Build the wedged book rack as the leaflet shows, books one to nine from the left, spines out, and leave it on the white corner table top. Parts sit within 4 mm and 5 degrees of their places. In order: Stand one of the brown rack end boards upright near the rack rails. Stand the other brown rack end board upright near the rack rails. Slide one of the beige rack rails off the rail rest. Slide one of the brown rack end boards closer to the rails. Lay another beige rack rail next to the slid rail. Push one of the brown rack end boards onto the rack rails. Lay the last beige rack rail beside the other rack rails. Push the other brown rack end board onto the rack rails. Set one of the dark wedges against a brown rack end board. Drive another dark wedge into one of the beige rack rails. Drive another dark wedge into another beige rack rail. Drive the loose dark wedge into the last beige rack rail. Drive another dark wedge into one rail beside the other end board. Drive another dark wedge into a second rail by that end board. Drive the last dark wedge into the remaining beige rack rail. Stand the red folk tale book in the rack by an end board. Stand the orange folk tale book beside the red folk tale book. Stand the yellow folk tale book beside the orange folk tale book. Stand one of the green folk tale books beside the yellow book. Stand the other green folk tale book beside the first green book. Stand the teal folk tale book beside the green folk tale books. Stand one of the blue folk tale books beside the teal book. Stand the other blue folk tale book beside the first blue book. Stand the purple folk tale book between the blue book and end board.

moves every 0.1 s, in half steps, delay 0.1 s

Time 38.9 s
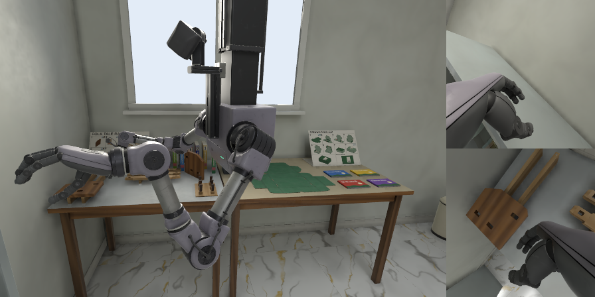C516 R343628552489548413471582549044t515517625i523576625m505576625r489540566l473537559e440594584 L412553354432561460562577512049t515485624i523421626m505421625r486420622l465420610e488616389

R473518522493556483500
R473518524492556486500
R476520525492556486500
R478518527490556486500
R478518527490558486500
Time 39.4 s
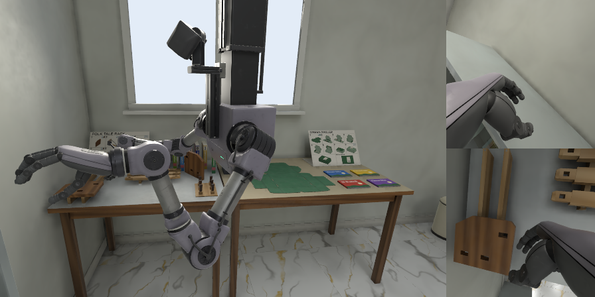C516 R334633560451545425510588546044t515517625i523576625m505576625r489540566l473537559e439597581 L412553354432561460562577512049t515485624i523421626m505421625r486420622l465420610e488616389

R481518528490558488500
R483518528489556489500
R487518527489552491500
R489514520492540494500
R494510514495528495500
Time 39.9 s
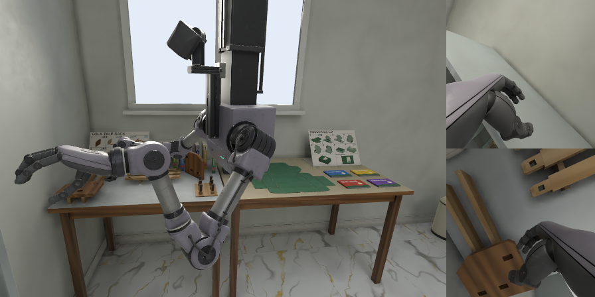C516 R329638568425545451537589526044t515517625i523576625m505576625r489540566l473537559e438600577 L412553354432561460562577512049t515485624i523421626m505421625r486420622l465420610e488616389

hold
R499500502500504500500
R500500500
hold
hold
hold
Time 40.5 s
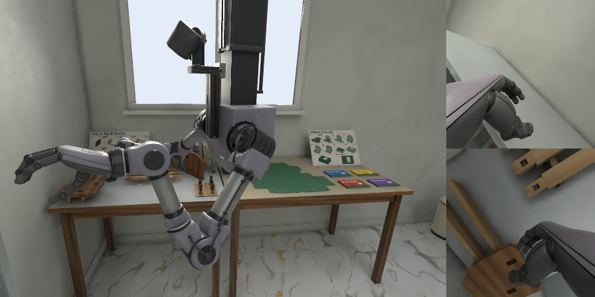C516 R329638569423545455539589523044t515517625i523576625m505576625r489540566l473537559e438600577 L412553354432561460562577512049t515485624i523421626m505421625r486420622l465420610e488616389

R502518501
R502538501
R500550500499500498500
R494550500
R479536498
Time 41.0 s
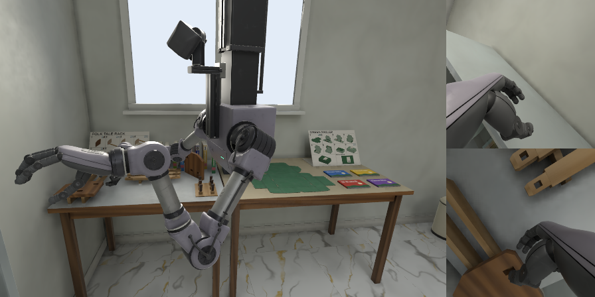C516 R328648569423545455540589522044t515517625i523576625m505576625r489540566l473537559e437603573 L412553354432561460562577512049t515485624i523421626m505421625r486420622l465420610e488616389

R465518495
R460508492
R465502493
R482500497
R496502499
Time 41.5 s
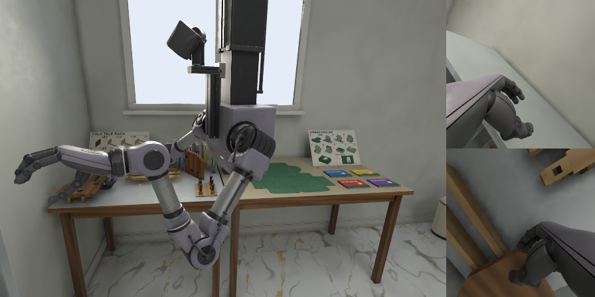C516 R320651568423545455539589523044t515517625i523576625m505576625r489540566l473537559e427601563 L411553354432561460562577512049t515485624i523421626m505421625r486420622l465420610e488616389

hold
R501500502
Rt500502500i500499500m500498500
Rt500506500i500495500m500495500
hold
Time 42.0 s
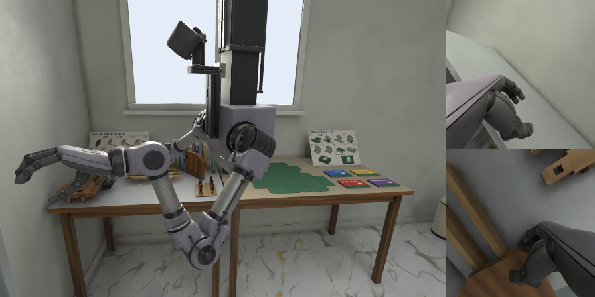C516 R320651568423546455540589523041t515519625i523575625m505574625r489540566l473537559e427601563 L412553354432561460562577512049t515485624i523421626m505421625r486420622l465420610e488616389

Rt500505500i500496500m500495500
Rt500505500i500496500m500495500
Rt500504500i500496500m500495500
Rt500505500i500496500m500495500
Rt500505500i500496500m500495500
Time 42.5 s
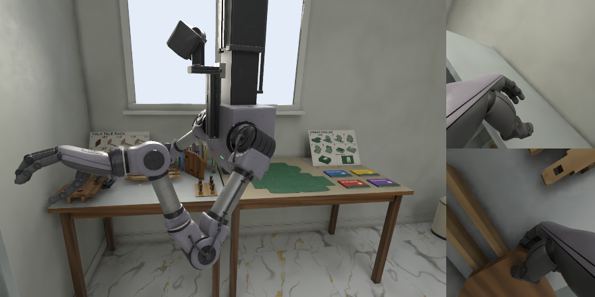C516 R320651568423546455540589523026t515526625i522568625m505566625r489540566l473537559e427601563 L412553354432561460562577512049t515485624i523421626m505421625r486420622l465420610e488616389

Rt500505500i500496500m500495500
Rt500500499i500496500m500495500
Ri500496500m500495500
Ri500496500m500499500
Ri500496500m500501500
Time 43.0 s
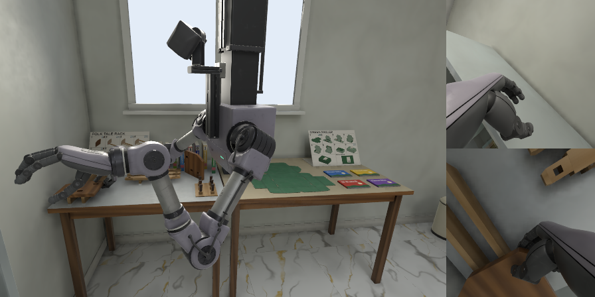C516 R320651568423546455540589523020t515526624i522561625m505561626r489540566l473537559e427601563 L412553354432561460562577512049t515485624i523421626m505421625r486420622l465420610e488616389

Ri500495500
Ri500499500m500499499
Rt501512497i500495498m500493497r500500499l500500499
Rt502524493i499489496m500487495r500500497l500500497
Rt503531488i499484493m500484493
R499500502t503529489r500500497
R498498521502500499500t504530488i499483493m500484492r500500497l500500498
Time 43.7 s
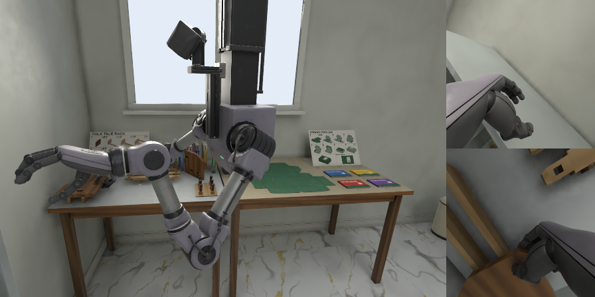C516 R320651568423545455539589523015t515530623i522559625m505559625r489540563l473537557e427600563 L412553354432561460562577512049t515485624i523421626m505421625r486420622l465420610e488616389

R495492541506500500500i499484494l500500498
R494482554513500501500r500500497l500500498
R494474547519500501500r500501497l500501498
R498460523530500504500
R501446496541502505500i499483493m500486493r500501498l500501498
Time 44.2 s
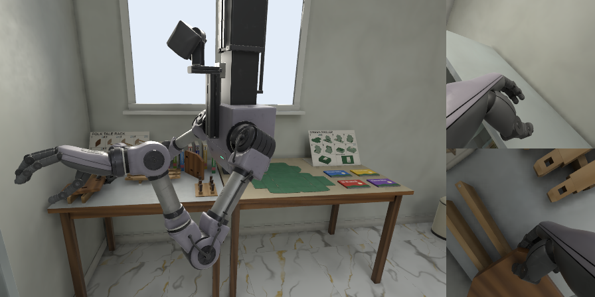C516 R319647578423549460538587532014t516530624i522560625m505558624r489540559l473538554e426598565 L412553354432561460562577512049t515485624i523421626m505421625r486420622l465420610e488616389

R502444479543502505500
R503446472543500507500t502529488m500488494r500501498l500501498
R501448466543500507500
R504452462543500507500
R503452458545500506500
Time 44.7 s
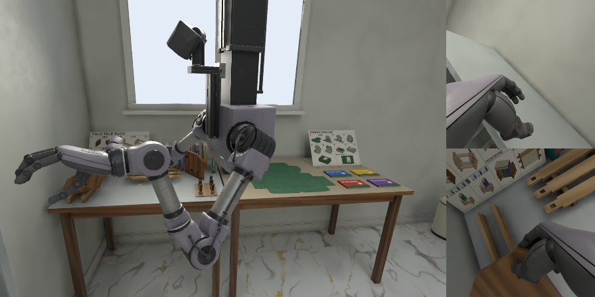C516 R320632573420556482534569564013t517530624i522560625m505557624r488542556l472539551e429606557 L412553354432561460562577512049t515485624i523421626m505421625r486420622l465420610e488616389

R504456453545500506500
R504462449543500507500
R506468448543502507500t500529489m500488495r500501500l500501500
R507472444545502506500
R505476443543500507500
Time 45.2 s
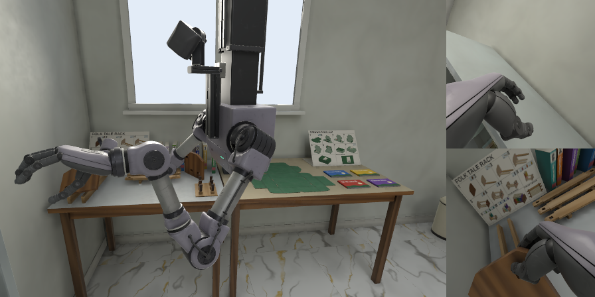C516 R322621562416554505531540586014t517530624i522560625m505557624r488542556l472540551e430613539 L412553354432561460562577512049t515485624i523421626m505421625r486420622l465420610e488616390

R506480440545500506500
R506486440545500506500
R506492438543500507500
R506498438543500505500
R504502449534498503500
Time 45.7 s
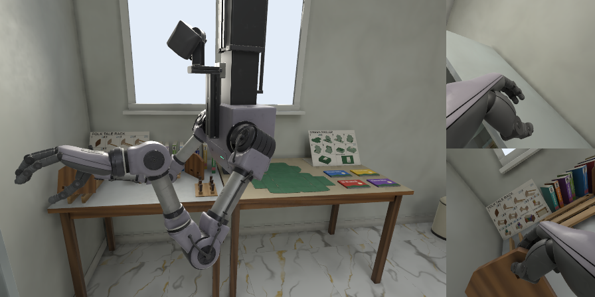C516 R323616547413543526530504595014t517530624i522560625m505557625r488543556l472540551e434616523 L412553354432561460562577512049t515485624i523421626m505421625r486420622l465420610e488616390

R502504464524498504500t499529488
R501502481513500503500
hold
hold
hold
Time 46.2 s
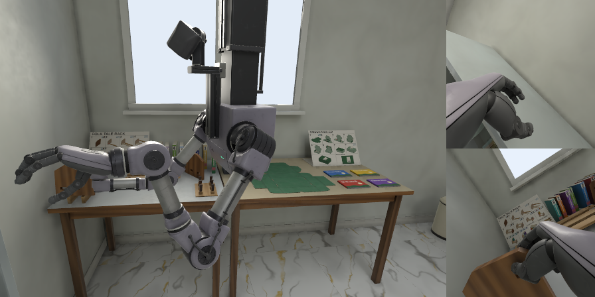C516 R324615541412537531530491595014t516530624i522560625m505558625r488543556l472540551e435616520 L412553354432561460562577512049t515485624i523421626m505421625r486420622l465420610e488616389

hold
R500504485
R501504473
R501504466
R502504470
R503506482501500498500m500486492
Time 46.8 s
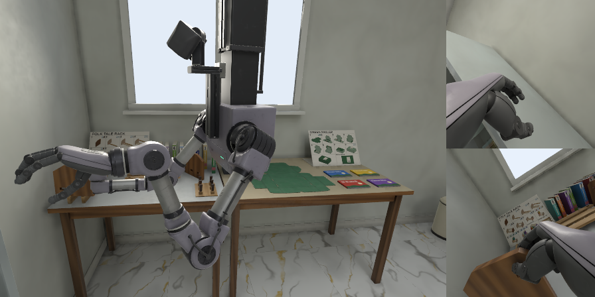C516 R324615535412537531530491595013t514530624i521559625m505558625r488543556l472540551e435616516 L411553354432561460562577512049t515485624i523421626m505421625r486420622l465420610e488616389

R502506493
hold
hold
R502500499500500500500
hold
hold
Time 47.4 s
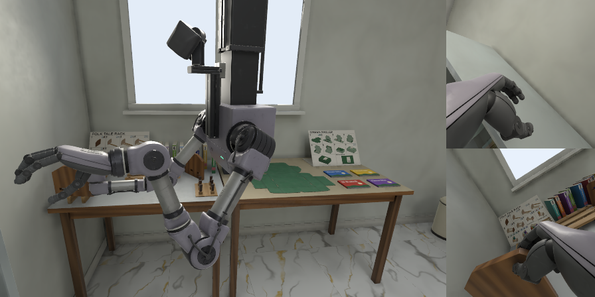C516 R325615534412537531530490595013t513530624i521558625m505558625r488543556l472540551e435616515 L411553354432561460562577512049t515485624i523421626m505421625r486420622l465420610e488616389

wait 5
Rt503528489i499486494m500486493
Rt502514496i499493498m500493497
Rt500499500i500500501m500499500
Ri500501500m500501500
hold
Rt500500499i500501499m500501499
Ri500502500m500501500
Rt500496500i501506500m500506500r500500501l500500501
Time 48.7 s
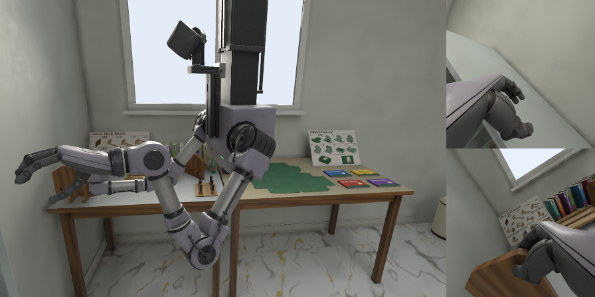C516 R325615534412537531530490595018t513527623i522561625m505561625r488543556l472540551e435616515 L412553354432561460562577512049t515485624i523421626m505421625r486420622l465420610e488616389

Rt501492500i501510500m500511500r500498505l500499504
Rt501490501i501512500m500513500r500497506l500499504
Rt501494501m500509500r500498507l500499505
Rr500499505l500499504
Rt501501500l500499503
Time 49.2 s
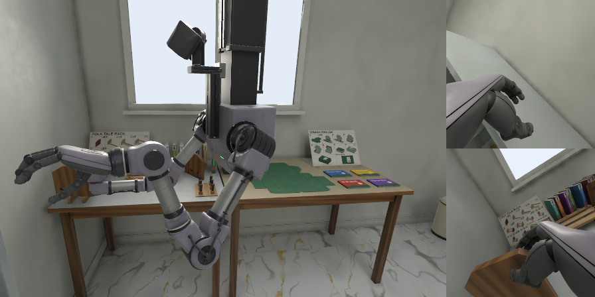C516 R325615534412537531530490595041t514518624i523574625m505574625r489540564l473539557e435616515 L412553354432561460562577512049t515485624i523421626m505421625r486420622l465420610e488616389

R502498499498498494500r500500502l500499502
R506496500494494487500
R511488503489490476500l500499501
R511480503486486466500
R497478503484484459500
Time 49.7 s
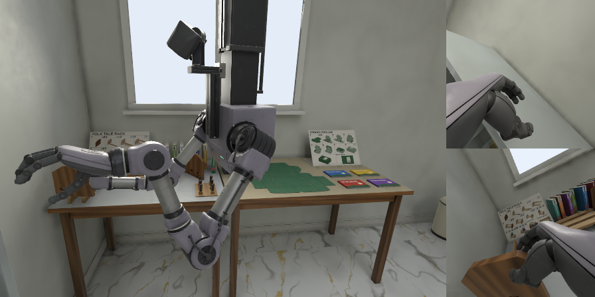C516 R327614534418553522521492597040t515519624i523574625m505575625r489540566l473537559e435616516 L412553354432561460562577512049t515485624i523421626m505421625r486420622l465420610e488616389

R476484503483482455500
R461486503483482455500
R454490505483482455500
R445496503484482457500
R434504502485484461500
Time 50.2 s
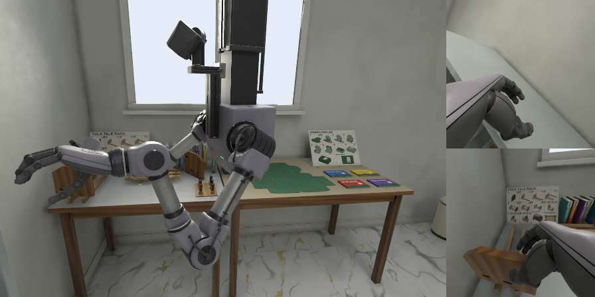C516 R317612534446584499503503600040t515519624i523574625m505575625r489540566l473537559e419600517 L412553354432561460562577512049t515485624i523421626m505421625r486420622l465420610e488616389

R434508502489486468500
R445508503492490477500
R469506502494494487500
hold
hold
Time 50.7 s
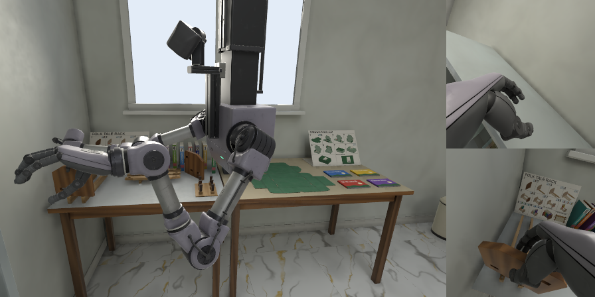C516 R306614534463592489496510599040t515519624i523574625m505575625r489540566l473537559e407578515 L411553354432561460562577512049t515485624i523421626m505421625r486420622l465420610e488616389

hold
hold
Rt500501500i500499500m500498500
Rt500504500i500496500m500495500
hold
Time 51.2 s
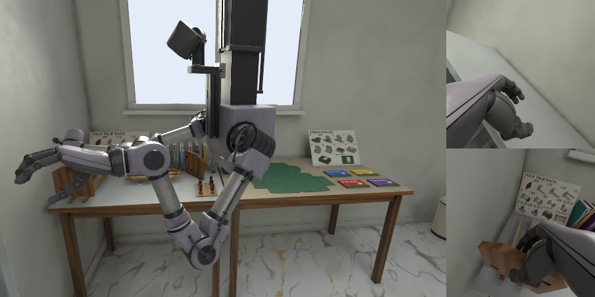C516 R307614534463592489496510599038t515520624i523573625m505573625r489540566l473537559e407579515 L412553354432561460562577512049t515485624i523421626m505421625r486420622l465420610e488616389

Rt500504500i500496500m500495500
Rt500504500i500496500m500495500
Ri500496500m500495500
Rt500503500i500496500m500495500
Rt500503500i500496500m500495500
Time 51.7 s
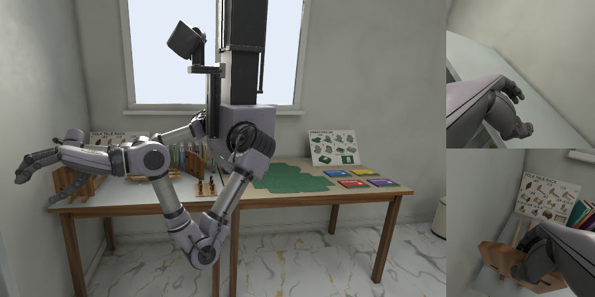C516 R307614534463592489496510599025t515526624i522566625m505565625r489540566l473537559e407579515 L412553354432561460562577512049t515485624i523421626m505421625r486420622l465420610e488616389

Rt500504500i500496500m500495500
Rt500504500i500496500m500495500
Rt500504500i500496500m500495500
Rt500501500i500496500m500499500
Rt500499500i500496500m500500499
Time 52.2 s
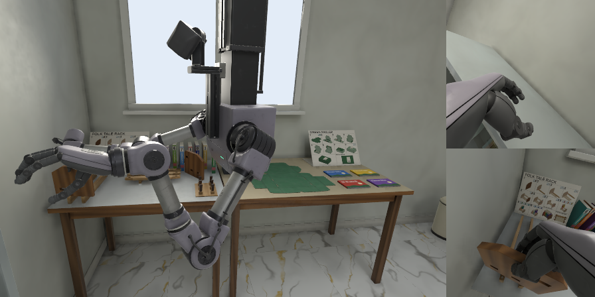C516 R307614534463592489496510599016t515529625i522561625m505560626r489540566l473537559e407579515 L412553354432561460562577512049t515485624i523421626m505421625r486420622l465420610e488616389

Ri500496500
Rt500509498i500498499m500495498
Rt502522493i499493497m500490496r500500498l500500498
Rt503532488i499488495m500485494r500500497
Rt504532487i499485494m500484493l500500497
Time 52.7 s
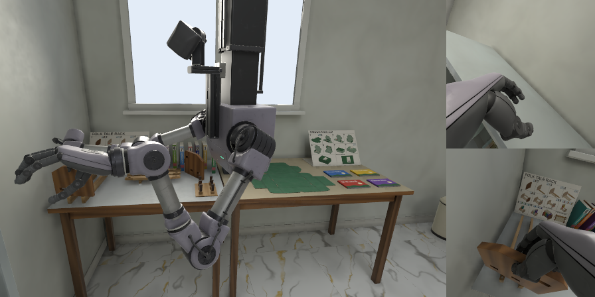C516 R307614534463592489496510599013t515531624i522559625m505559625r489540564l473537558e407579515 L412553354432561460562577512049t515485624i523421626m505421625r486420622l465420610e488616389

R499496498m500484492r500500497
R499486498r500500497l500500498
R501474496500496500500l500500498
R507468481500482500500r500500497l500500498
R518476462500466500500
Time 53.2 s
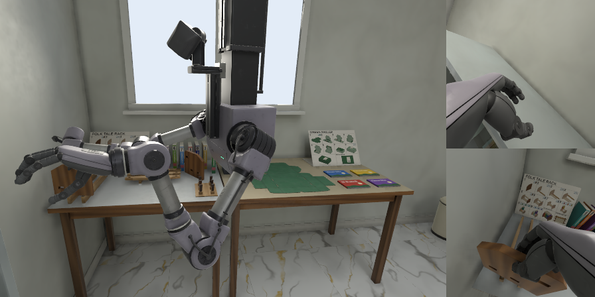C516 R307610532464592487490510599012t515532624i522559625m505559625r489540560l473537555e408581515 L411553354432561460562577512049t515485624i523421626m505421625r486420622l465420610e488616389

R531490446500454500500t504530487r500501497l500501498
R534500436500446500500
R533504433500440500500
R531504433498440501500m500483491r500501499l500501498
R531504433498440499500
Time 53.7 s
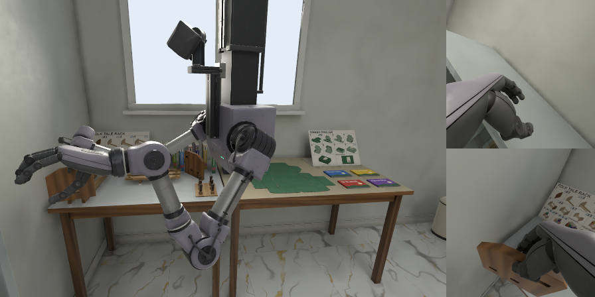C516 R317610514474592472444510582012t515532624i522559625m505559625r488541557l473538552e417598516 L412553354432561460562577512049t515485624i523421626m505421625r486420622l465420610e488616389

R533504431499440498500
R531504433500442500500r500501499l500501499
R531504433498442501500
R531504431498440501500
R529504432499440498500
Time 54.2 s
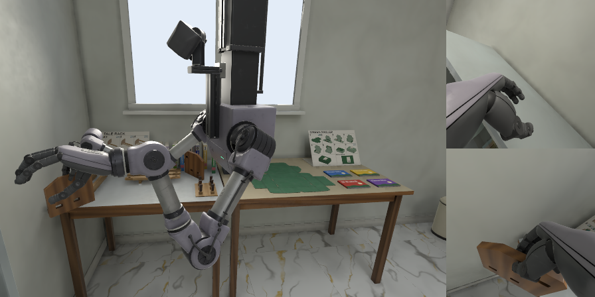C516 R327612495493593463409509539012t515532624i522559625m505559625r488543556l472540551e423605514 L412553354432561460562577512049t515485624i523421626m505421625r486420622l465420610e488616389

R530506429499440498500
R530504429498442499500
R531504431498442499500
R531502427498440501500
R530504427500440500500
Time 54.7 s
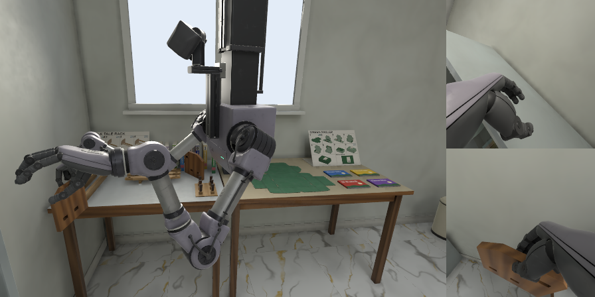C516 R337614476515593465402510484012t515532624i522559625m505559625r488543556l472540551e424605510 L412553354432561460562577512049t515485624i523421626m505421625r486420622l465420610e488616389

R530504429499442498500
R532502429498442499500
R532504429498442499500
R533504426499440498500
R533504424500440500500
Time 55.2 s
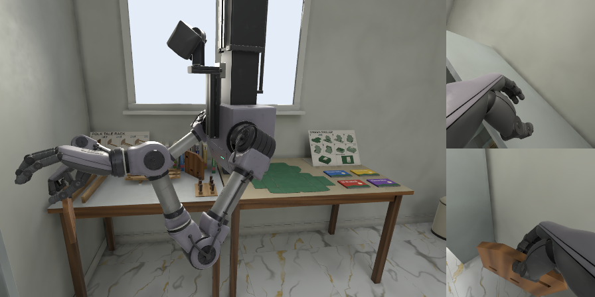C516 R347616457532592479426511434012t515532624i522559625m505559625r488543556l472540551e421598501 L412553354432561460562577512049t515485624i523421626m505421625r486420622l465420610e488616390

R531504427500442500500
R532504429500444500500
R533502431500444500500
R530502436500448500500
R523502450500460500500
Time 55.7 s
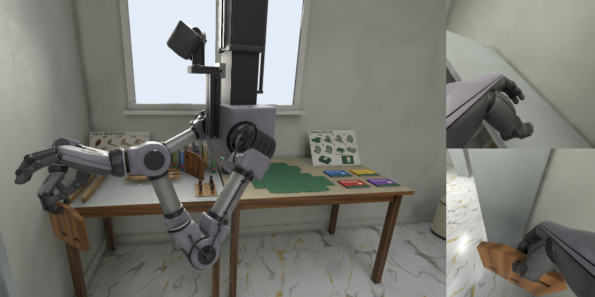C516 R356618438538592499470511405012t515532624i522559625m505559625r488543556l472540551e417581489 L412553354432561460562577512049t515485624i523421626m505421625r486420622l465420610e488616390

R514500467500474500500
R506498486
hold
R500498500500500500500
hold
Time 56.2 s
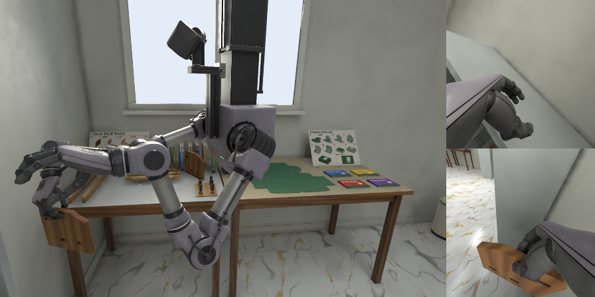C516 R358618434538592503482511402012t515532624i522559625m505559625r488543556l472540551e416574486 L412553354432561460562577512049t515485624i523421626m505421625r486420622l465420610e488616389

hold
hold
B500499499
B497496492
B492490479
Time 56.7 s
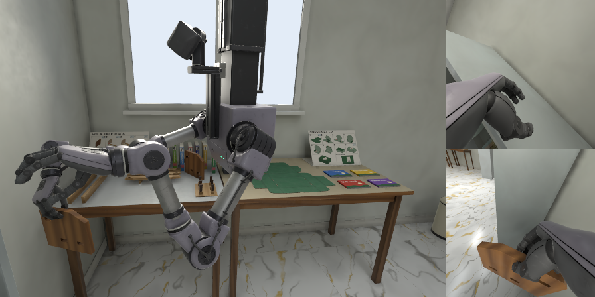C516 R358618436538592503481511402012t515532624i522559625m505559625r488543556l472540551e416574488 L411553355431561461562577512049t515485624i523421626m505421625r486420622l465420610e487616390

B486483464
R499500509500500500500 B481476451
Rt505529488m500482490 B476471441
B473468435
B471466429
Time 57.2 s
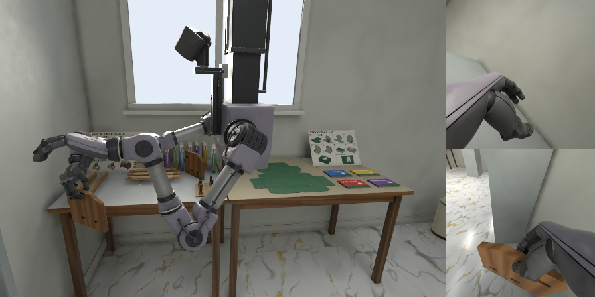C516 R358618483538592495463511408012t516532624i522559625m505558625r488543556l472540551e425574523 L395553394425561474564577500049t515485624i523421626m505421625r486420622l465420610e476616414

B471465427
B471466427
B473468433
B476472441
B480476450
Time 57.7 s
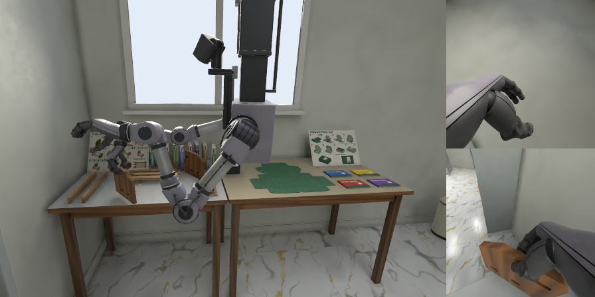C516 R374618547536592485440511421012t517532624i522559625m505558625r488543556l472540551e449574568 L386553451421562495561577483049t515485624i523421626m505421625r486420622l465420610e469616449

Rt502529488 B485482461
B490487473
B496494488
hold
hold
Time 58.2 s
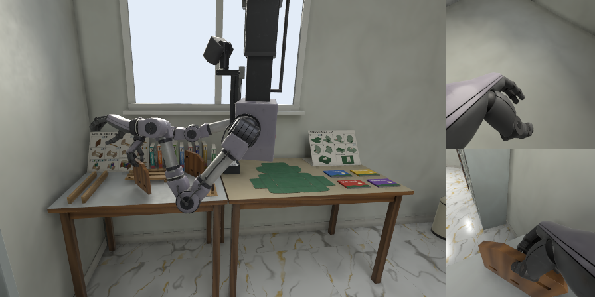C516 R382618566534592482433511426012t516532624i522559625m505558625r488543556l472540551e459574580 L386553469421561501560577478049t515485624i523421626m505421625r486420622l465420610e469616460

R494512497493498505500 B500500499
R496526502489498509500
R499528501492500506500
R497520497
R497508497499500501500
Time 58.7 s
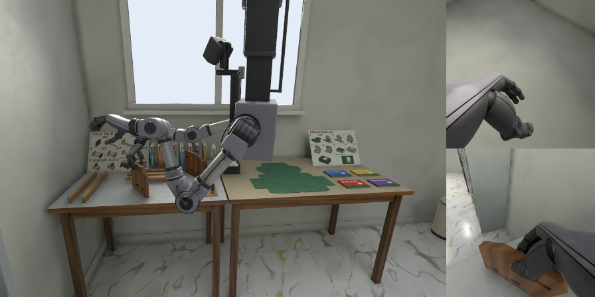C516 R381624565531592477433504426012t516532624i522559625m505558625r488543556l472540551e459576582 L386553469421561502560577478049t515485624i523421626m505421625r486420622l465420610e469616460

R499500501
hold
hold
hold
R499500501t501515495i499492497m500491496
Rt500499500i500499500m500499500
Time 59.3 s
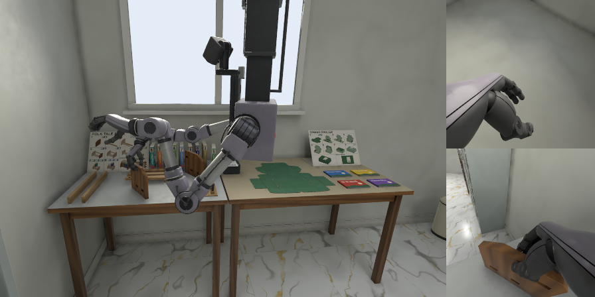C516 R381624565530593477433503425012t516531624i522559625m505558625r488543556l472540551e459576582 L386553469421561502560577478049t515485624i523421626m505421625r486420622l465420610e469616460

R500500500i500501500m500501500
hold
Rt500501500i500501500m500501500
Rt500500499i500501500m500501500
Rt500496500i500505500m500505500
Rt499492500i501510500m500511500r500498505l500499504
Rt499490500i501511500m500513500r500499505l500499505
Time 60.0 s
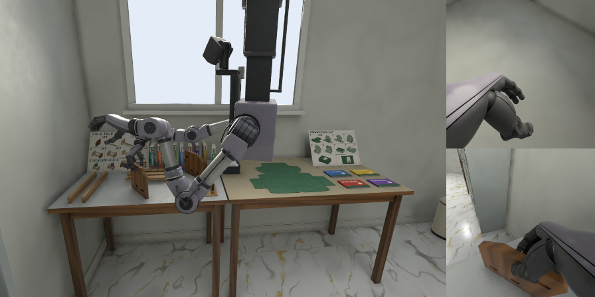C516 R381624565530593477433503426021t516527624i522564625m505563625r488543556l472540551e459576582 L385553470421561502560577478049t515485624i523421626m505421625r486420622l465420610e469616460

Rt499490500i501511500m500512500r500499505l500499506
Rt500490500i501511500m500511500r500499506l500499505
Rt500494500
Rr500499504l500499502
Ri500501500
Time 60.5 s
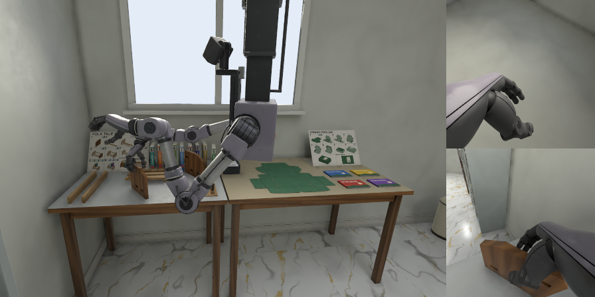C516 R381624565530593477433503425052t515514624i524580625m505580625r489540565l473538559e459576582 L386553470421561502560577478049t515485624i523421626m505421625r486420622l465420610e469616460

Rl500500501
hold
R500488500
R500468500
R499446501
R500428500
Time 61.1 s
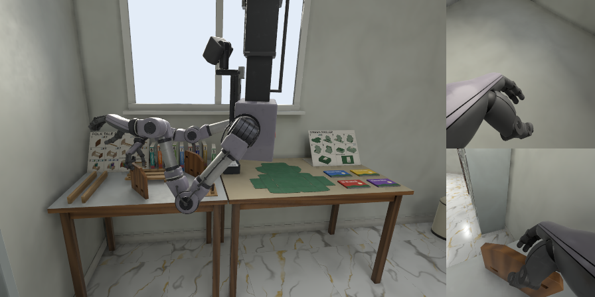C516 R381618565530593477433503426052t515513624i524580625m505580625r489540566l473538560e459576582 L386553470421561502560577478049t515485624i523421626m505421625r486420622l465420610e469616460

R500410500
R500404500
R500412500
R500436500
R500462500
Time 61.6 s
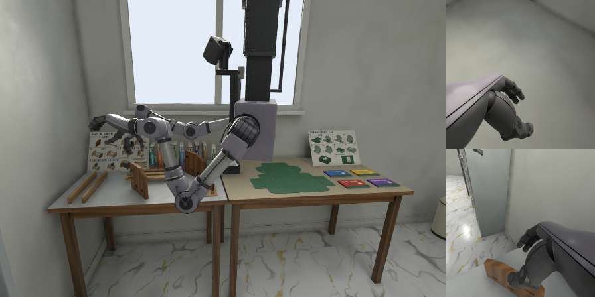C516 R381595565530593477433503426052t515513624i524580625m505580625r489540566l473538560e457569582 L385553470421561502560577478049t515485624i523421626m505421625r486420622l465420610e469616460

R501486501
hold
hold
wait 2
B502504500
B507515501
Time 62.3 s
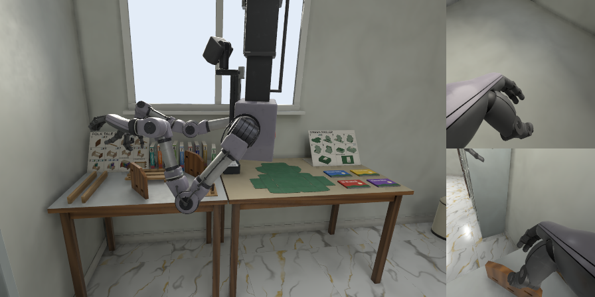C516 R381593565530593477433503425052t515513624i524580625m505580625r489540566l473538560e457568581 L385553470421561502560577478049t515485624i523421626m505421625r486420622l465420610e469616459

B514528501
B519538500
B520538500
B516530500
B508515500
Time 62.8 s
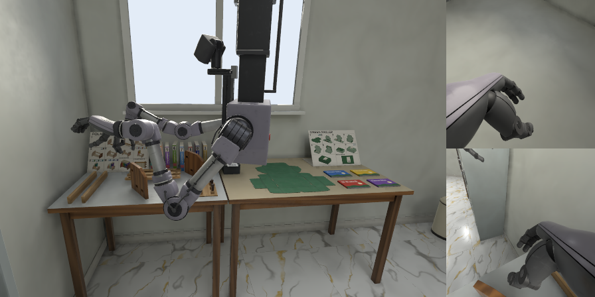C516 R369593549530593477434503425052t515513624i524580625m505580625r489540566l473538560e445568566 L374553454421561501559577478049t515485624i523421626m505421625r486420622l465420610e457616444

hold
hold
hold
hold
hold
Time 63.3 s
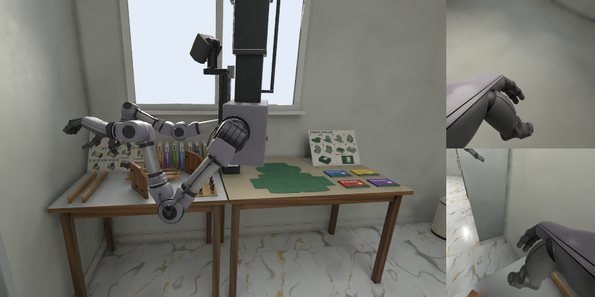C516 R369593549530593477433503425052t515513624i524580625m505580625r489540566l473538560e445568565 L373553453421561502560577478049t515485624i523421626m505421625r486420622l465420610e457616443

hold
R512510511500512500500
R523520522500524500500
R540534537500536500500
R551542548500548500500
